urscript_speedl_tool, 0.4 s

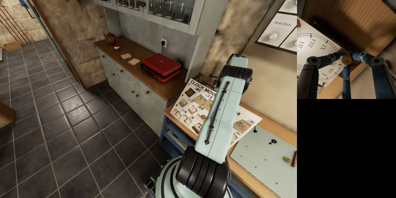R 544 618 640, 0 100 -1, 73 0 68, 36, tips 0 -26 147, 22 13 147, -23 13 146. Base. Camera 1529, 0 75 66, 100 0 0

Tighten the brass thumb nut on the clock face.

speedl(in_tool([0.000, 0.000, 0.003, 0.00, 0.00, -0.32]), a=5)
rq_move(190)
set_thumb([0.000, 0.000, 0.000])
set_index([0.000, 0.000, 0.000])
set_middle([0.000, 0.000, 0.000])
set_base([0.000, 0.000, 0.000])
